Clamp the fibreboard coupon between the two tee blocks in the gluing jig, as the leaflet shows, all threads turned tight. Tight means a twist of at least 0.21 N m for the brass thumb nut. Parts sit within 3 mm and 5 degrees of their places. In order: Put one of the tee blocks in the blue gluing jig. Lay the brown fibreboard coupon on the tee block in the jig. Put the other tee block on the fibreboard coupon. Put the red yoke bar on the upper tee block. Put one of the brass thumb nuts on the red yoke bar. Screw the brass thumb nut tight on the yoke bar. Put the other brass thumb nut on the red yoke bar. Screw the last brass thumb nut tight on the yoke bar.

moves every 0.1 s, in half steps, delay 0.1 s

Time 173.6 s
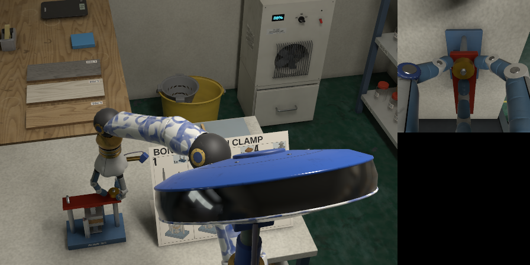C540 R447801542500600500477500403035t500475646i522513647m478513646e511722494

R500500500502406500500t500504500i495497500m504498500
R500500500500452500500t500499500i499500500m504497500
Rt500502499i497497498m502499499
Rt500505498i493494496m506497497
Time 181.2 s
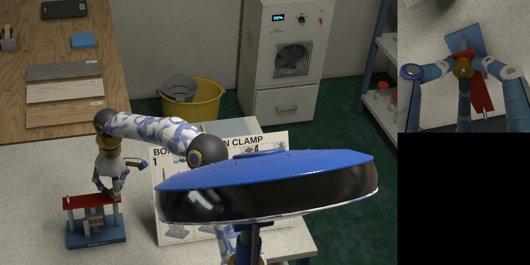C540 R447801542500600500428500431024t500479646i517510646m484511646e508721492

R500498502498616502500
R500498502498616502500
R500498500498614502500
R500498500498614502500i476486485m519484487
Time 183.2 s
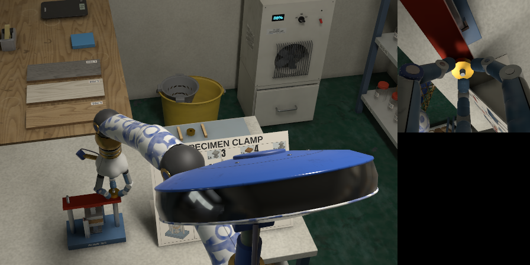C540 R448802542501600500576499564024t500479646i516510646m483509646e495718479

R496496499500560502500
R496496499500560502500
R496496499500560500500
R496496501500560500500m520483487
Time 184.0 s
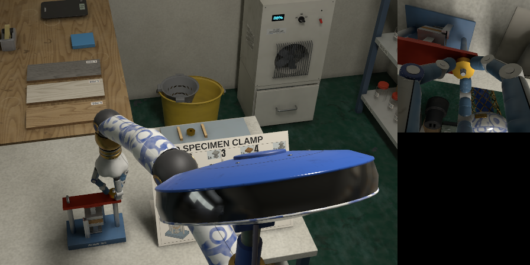C540 R448802542501600500598499482024t500479646i519508646m486512646e491718476

R495496503502536500500i474489485m515477487
R495496503500526500500
R500500500500490500500t501519491i473491485m513475487
hold
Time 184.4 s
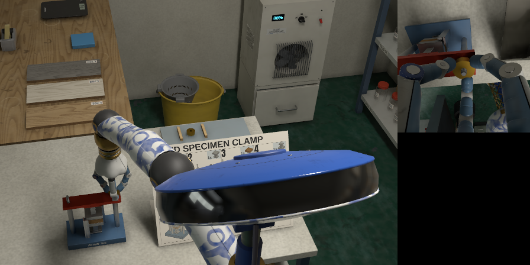C540 R448802542501600500589499455024t500479646i520506647m487514646e489719475

Rt501518491i472492485m513474487
hold
hold
R498500502500514500500t501519491i473492485m513474486
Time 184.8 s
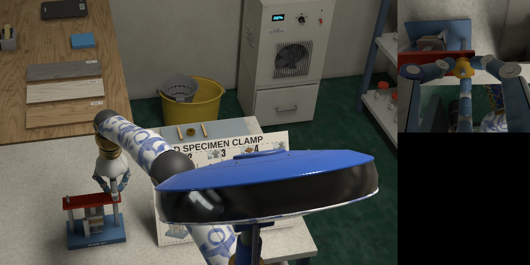C540 R448802542501600500593499463024t500479646i518507646m485512646e490718475

R498500500500524500500
R498500500500520500500
Rt501519490i472494485m512473486
hold
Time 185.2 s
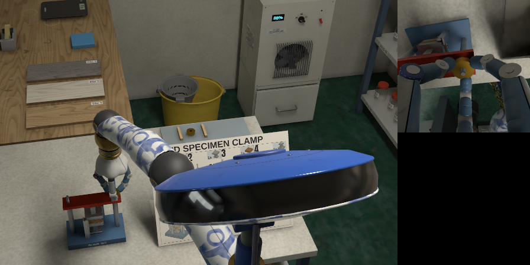C540 R448802542501600500588499453024t500479646i519507646m486512646e489718475

hold
Rt501510496i486496494m508486494
Rt500500501i500499500m501500500
Rt500499500i501501500m499500500
Rt500499500i500501500m498500500
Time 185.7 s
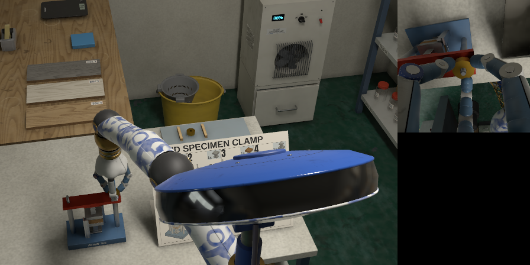C540 R448802542501600500588499452027t500477647i521507647m486514647e489719475

Rt500498499i500501499m497499499
Rt500497500i501502500m497499500
Rt500496500i503503500m496500500
Rt500499500i502502500m496501500
Ri502502500m496501500
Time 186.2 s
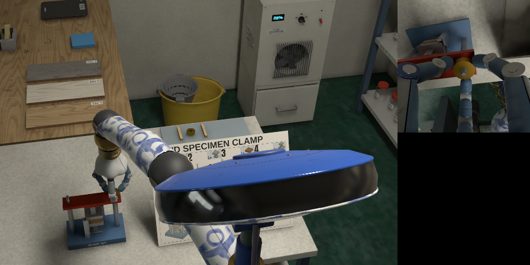C540 R448802542501600500588499452033t500474646i522509647m482514646e489719475

Ri501502500m497500500
Rt500499500i500502500m497499500
hold
Ri499502499m499499500
hold
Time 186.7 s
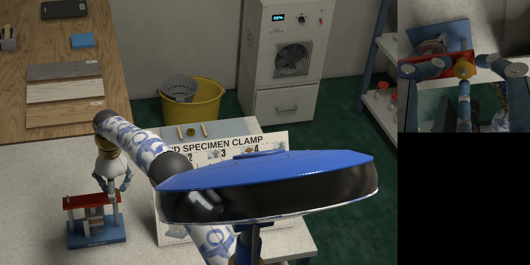C540 R448802542501600500588499452038t500473646i523513646m477514646e489719475

Ri500501500
R500486500
R500462500
R506434503502494502500
R511410508505482505500
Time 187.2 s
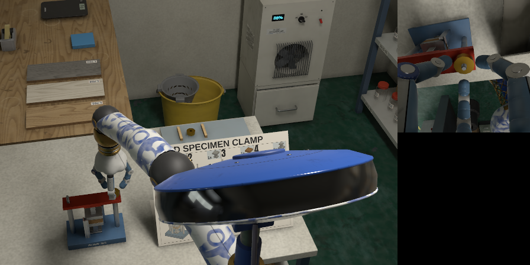C540 R448797542501600500588500452038t500473646i524514647m477514646e490718474

R520406514509470508500m499500500
R527416519514458511500
R532432525518450512500
R535446527522448512500
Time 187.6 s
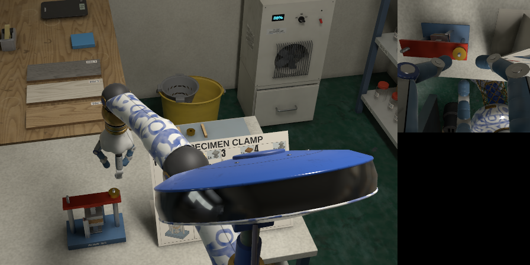C540 R452779545493599507597509476039t500473646i524514647m476514646e497712472

R533458527522448510500
R534466525525450509500
R532472525527450507500
R533474527527450505500
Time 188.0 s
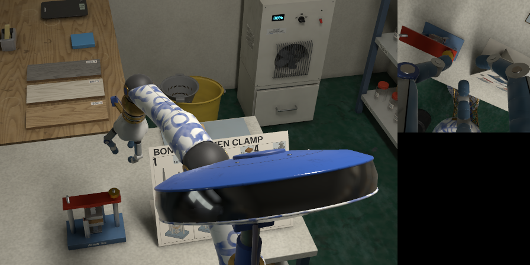C540 R458770551480596518597517515039t500473646i524514647m476514646e507706468

R533474527530450504500
R533476527532452502500
R534474525532454502500
R534476525533456500500
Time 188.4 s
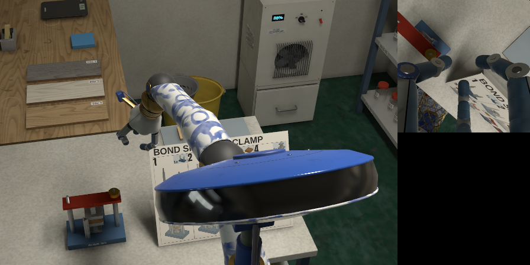C540 R464765557468590529585513552039t500473646i524514647m476514646e516702465

R528480522529462499500
R521484516523472498500
R512490511515482499500
R505496505
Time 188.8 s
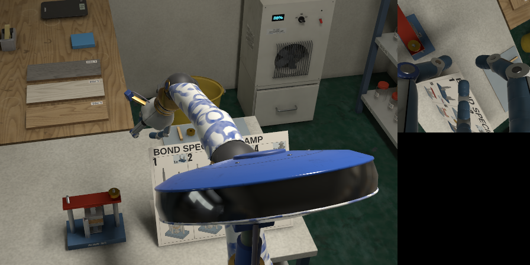C540 R469761561460584536569502573039t500473646i524514647m476514646e521700463

R502500500502498500500
R500500500
hold
B499499501
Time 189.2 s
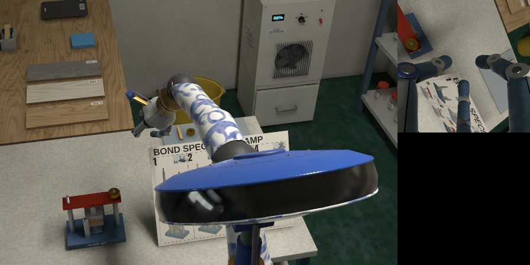C540 R470761562459584536567500574039t500473646i524514647m476514646e522700462

B498497503
B495494505
B492491508
B489488512
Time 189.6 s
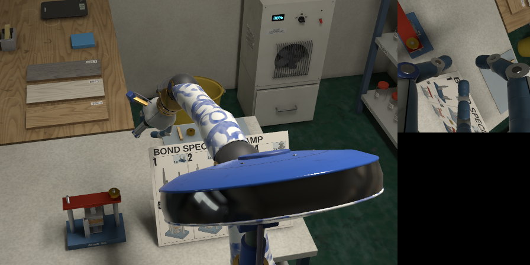C540 R470761561459584536566500575039t500473646i524514647m476514646e523700462

B487485515
B484482518
B482479520
B480475523
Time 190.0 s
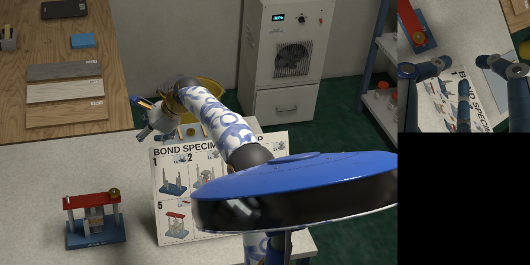C540 R473761556457584534563500578039t500473646i524514647m476514646e530700461

B477473526
B475470528
B473468530
B472466532
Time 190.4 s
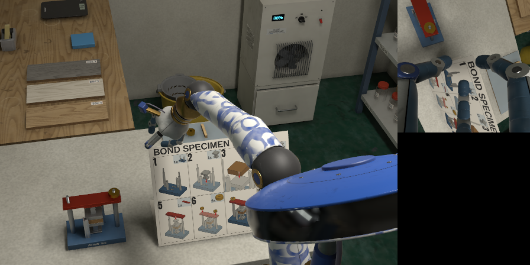C540 R478761549455584531557500582039t500473646i524514647m476514646e542700459

B470464534
B469462536
B467460538
B466459539
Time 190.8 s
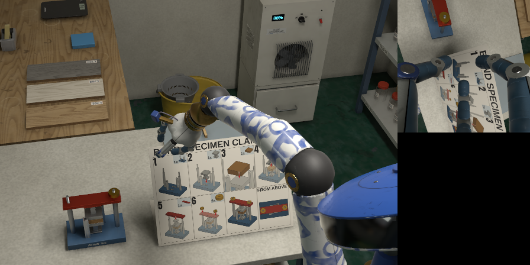C540 R486761541452584526548500588039t500473646i524514647m476514646e558700457

B465458539
B465457540
B465456541
B464456541
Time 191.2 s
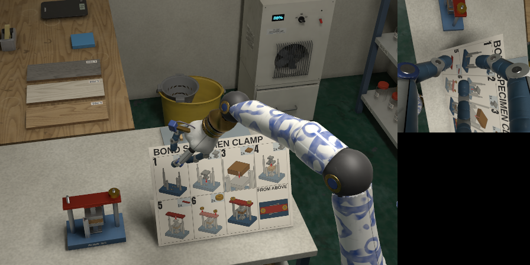C540 R496761533449584520538500593039t500473646i524514647m476514646e577700458

B464456541
B464456541
B465456541
B465457540
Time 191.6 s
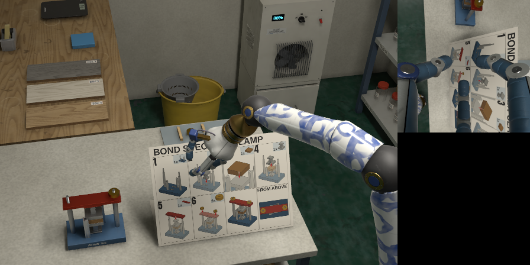C540 R507761526447584514526500596039t500473646i524514647m476514646e596700461

B466458540
B466459539
B467460537
B469462535
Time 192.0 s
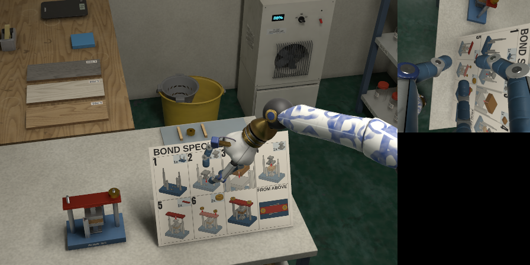C540 R518761520446584508515500599039t500473646i524514647m476514646e615700466

B471464534
B472467532
B473469530
B475471527
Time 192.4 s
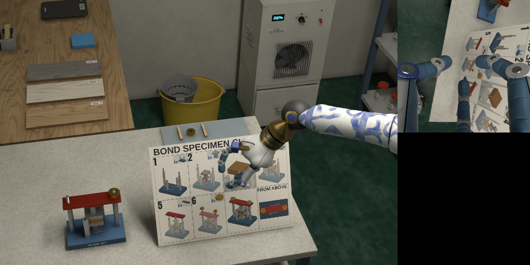C540 R528761516445584502505501600039t500473646i524514647m476514646e630700472

B478473525
B480476523
B482479520
B485482517
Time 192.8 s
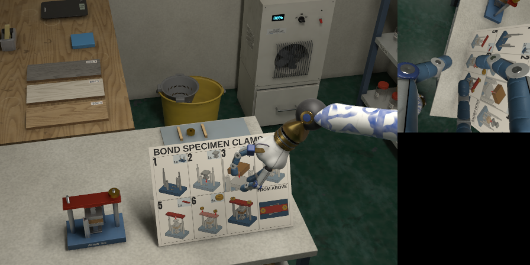C540 R536761514445584499498501600039t500473646i524514647m476514646e641700477

B487485514
B490488511
B492491508
B495495506
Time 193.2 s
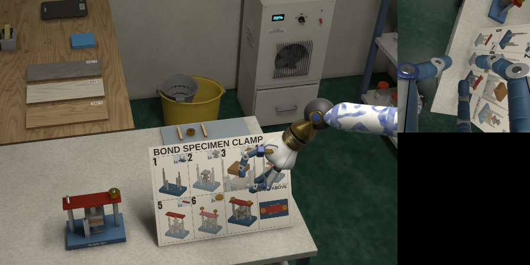C540 R540761513445584496494500600039t500473646i524514647m476514646e647700481

B498497503
B501496500
B504490499
B506482500
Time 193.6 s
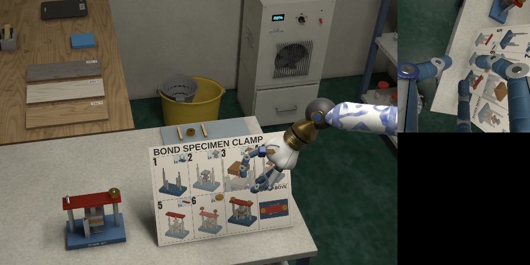C540 R541761514446584496494500600039t500473646i524514647m476514646e649700482

B508474500
B510467500
B513461500
B515454500
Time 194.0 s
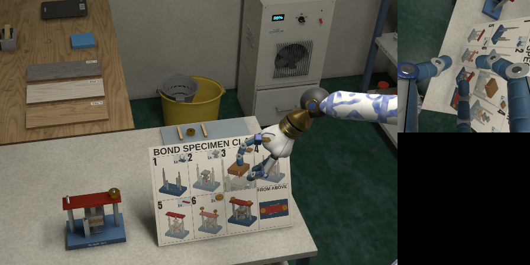C540 R539761526445584496494500600039t500473646i524514647m476514646e647700493

B516448500
B518443500
B519439500
B520435500
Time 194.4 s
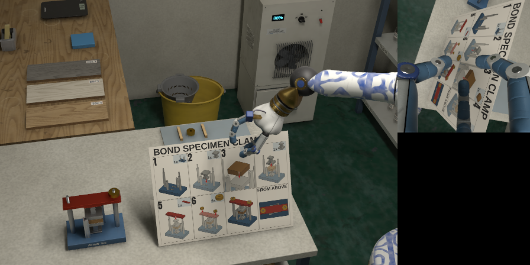C540 R535761549445584496494500600039t500473646i524514647m476514646e644700514

B521432500
B522430499
B522430499
B522430500
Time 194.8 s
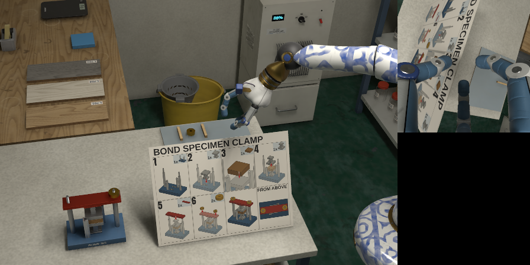C540 R531761579446584496494500600039t500473646i524514647m476514646e639700544

B522430500
B522431500
B521434500
B520437500
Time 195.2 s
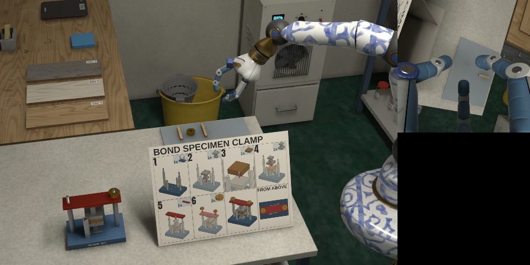C540 R526761609446584496494501600039t500473646i524514647m476514646e634700574

B518441500
B517446500
B515452500
B513458500
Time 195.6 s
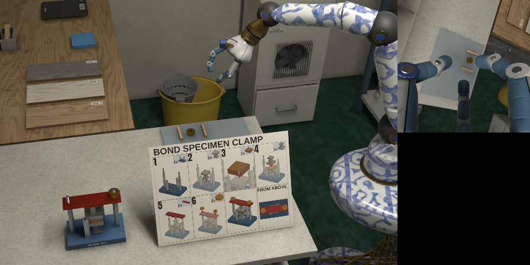C540 R522761634445584496494501600039t500473646i524514647m476514646e630700600

B511465500
B509471500
B506479500
B504487500
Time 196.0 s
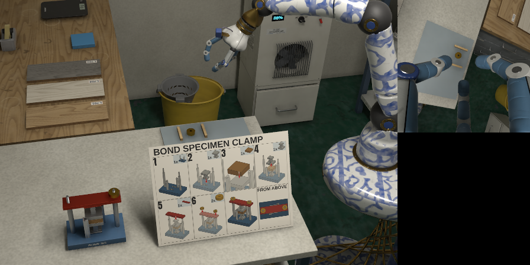C540 R520761648446584496494501600039t500473646i524514647m476514646e628700616

hold
hold
hold
hold
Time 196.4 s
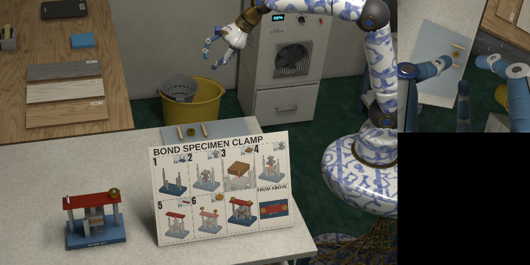C540 R520761650446584496494500600039t500473646i524514647m476514646e627700619

hold
hold
R498506502507492497500
R493516503513480494500
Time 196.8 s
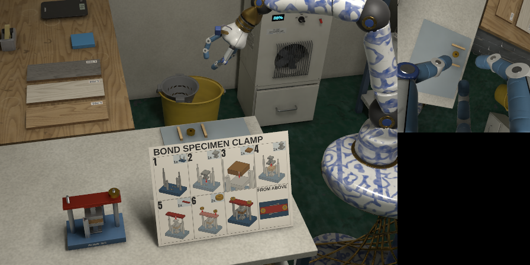C540 R520761650446584496493500600039t500473646i524514647m476514646e627700619

R487526504520468490500
R485530503523462488500
R483534503525456487500
R483536505525454487500
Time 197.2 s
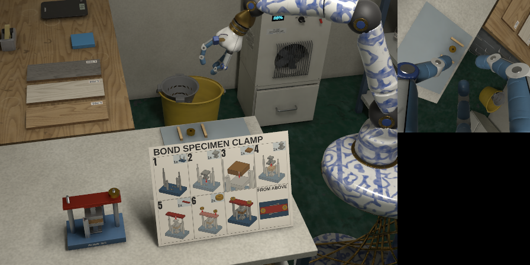C540 R517767651453588496469488594039t500473646i524514647m476514646e622702620

R483536505525454487500
R483536505523452486500
R485536503521452486500
R483536505521452486500
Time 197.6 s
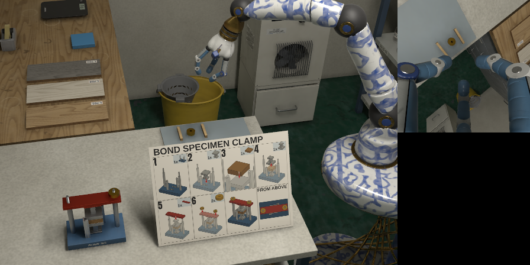C540 R514774652463593497437478575039t500473646i524514647m476514646e613707623

R483536505519452485500
R483538505517450485500
R483542505515450485500
R483544505515450487500
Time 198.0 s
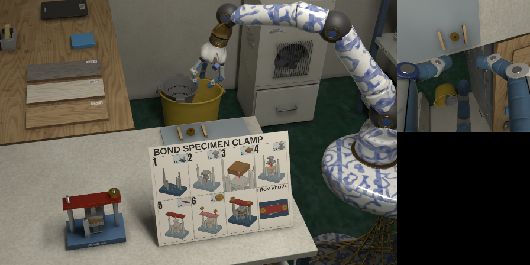C540 R511782653475597498413478544039t500473646i524514647m476514646e604713626

R483548503513450486500
R485552503513448486500
R483556505511448486500
R483562505509448485500
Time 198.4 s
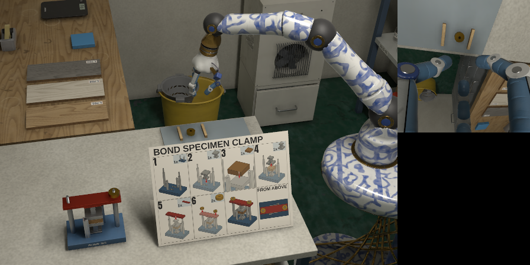C540 R508793654486599499401486507039t500473646i524514647m476514646e595722629

R483574505507450485500
R485586505505452485500
R487594504504460489500
R491596502503470493500
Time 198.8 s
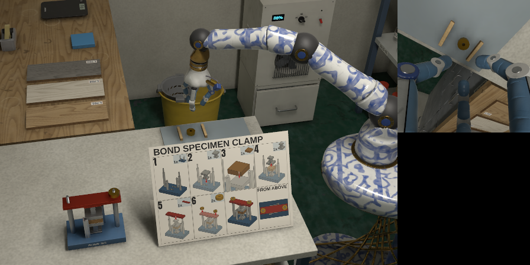C540 R505809655497600499404497471039t500473646i524514647m476514646e585736632

R496578501501484496500
R498554500
R500526500500500500500
R500508500
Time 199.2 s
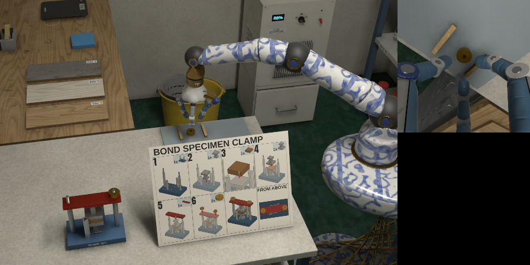C540 R504824655500600500408500461039t500473646i524514647m476514646e581745634

hold
hold
R495520503
R491540506
R491552504
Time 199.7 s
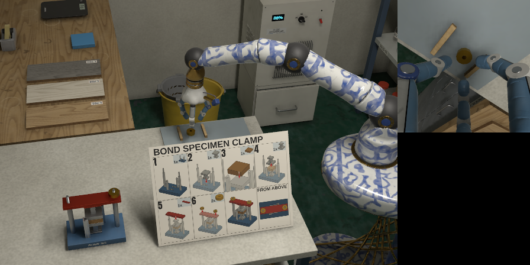C540 R504825656500600500408500461039t500473646i524514647m476514646e580746634

R495550503
R498542502
R500532502
R500516500
